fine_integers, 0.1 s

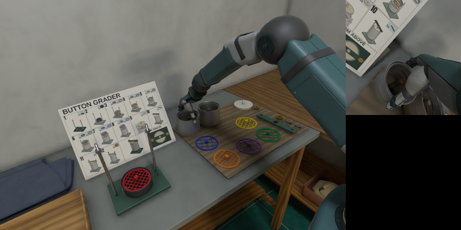R 714 -214 90, 0 0 -100, 94 -33 0, 96, tips 15 -14 122, 21 109 122, 4 106 125. Base. Camera 177 376 586, 63 -58 -51, -72 -68 -11
71394,-21405,9049,-25605,-18176,46,9600,1485,-1448,12150,2130,10862,12196,398,10638,12517,0,0,0

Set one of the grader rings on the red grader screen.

71418,-21412,8925,-25610,-18186,30,9223,1539,420,12562,2035,9714,12542,414,9769,12616,1,0,-1
